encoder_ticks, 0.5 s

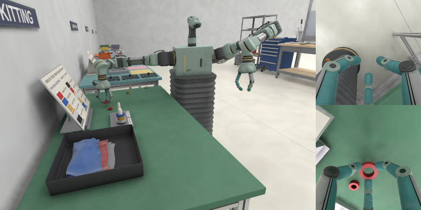R joints 101 108 -96 98 -131 115 14, 232 -652 41, 0 0 -100, -47 89 0, 35, tips 0 -24 146, 22 12 147, -24 13 146. L joints 131 42 -127 117 -98 79 42, 468 220 140, 17 0 -99, 99 0 17, 38, tips 0 27 146, 23 -13 146, -23 -13 146. Torso joints 312. Base. Camera 1505 -348 481, -93 4 -37, 6 100 -5
3195,3272,953,3159,557,3362,2208,35,0,-24,146,22,12,147,-24,13,146,3533,2523,603,3375,930,2949,2526,38,0,27,146,23,-13,146,-23,-13,146,312,0,0,2048

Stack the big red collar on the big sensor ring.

3199,3256,987,3167,534,3418,2204,20,0,-17,144,10,5,142,-13,8,142,3534,2524,603,3375,931,2950,2525,37,0,28,146,23,-13,146,-24,-13,146,312,0,0,2048
